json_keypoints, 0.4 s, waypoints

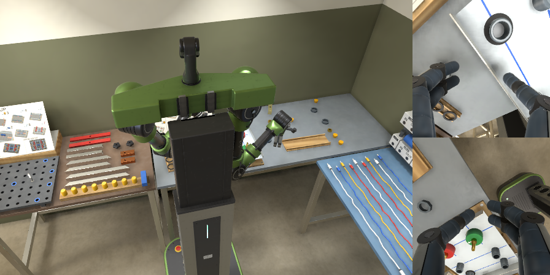R 241 -507 201, 0 0 -100, -88 47 0, 18, tips 0 -18 145, 12 17 147, -12 17 146. L 489 -122 119, 1 -1 -100, -65 -76 0, 63, tips 0 41 145, 12 -39 147, -12 -39 146. Base. Camera -907 151 1423, 72 -15 -68, -23 -97 -2
{"right": {"points": [241.2, -506.6, 320.7, 257.8, -515.4, 200.7, 224.7, -497.7, 200.7], "thumb": [0.0, -18.0, 145.3], "index": [11.5, 16.7, 146.5], "middle": [-11.5, 16.8, 146.0]}, "left": {"points": [488.0, -121.2, 238.9, 462.0, -153.8, 118.9, 516.2, -90.5, 118.9], "thumb": [0.0, 41.1, 145.3], "index": [11.5, -39.5, 146.8], "middle": [-11.5, -39.3, 146.4]}, "base": [0.0, 0.0, 0.000]}

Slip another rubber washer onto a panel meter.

{"right": {"points": [241.2, -506.4, 320.8, 258.0, -515.4, 200.8, 224.5, -497.5, 200.8], "thumb": [0.0, -17.7, 145.3], "index": [11.5, 17.3, 146.4], "middle": [-11.5, 16.6, 146.0]}, "left": {"points": [413.3, 19.1, 238.4, 405.0, -21.4, 118.2, 422.1, 60.6, 118.5], "thumb": [0.0, 40.7, 145.3], "index": [11.5, -39.9, 146.9], "middle": [-11.5, -39.5, 146.5]}, "base": [0.0, 0.1, 0.000]}
